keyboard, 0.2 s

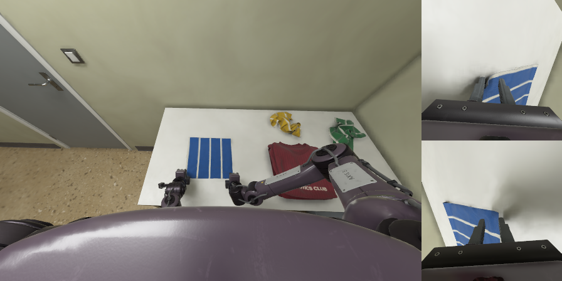R 119 801 255, 0 79 62, -1 62 -79, 28. L -153 802 275, 1 79 62, 1 -62 79, 28. Base. Head 0 57. Camera 1636, 0 84 54, 100 0 0

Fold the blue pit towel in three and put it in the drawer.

R> r21 s8 L> r21 s8
